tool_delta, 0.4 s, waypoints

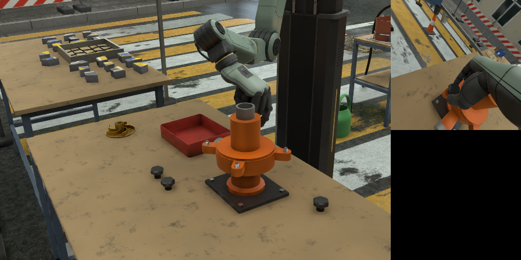R 137 493 1152, 0 100 -1, 82 -1 -58, 19, tips 21 29 149, 20 82 150, 8 54 75, -13 52 67. Base. Camera 1440, -2 41 91, 100 5 0

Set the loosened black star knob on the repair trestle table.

R500500495501501494485t500519496i502483496m500500500r500500500 B500500500
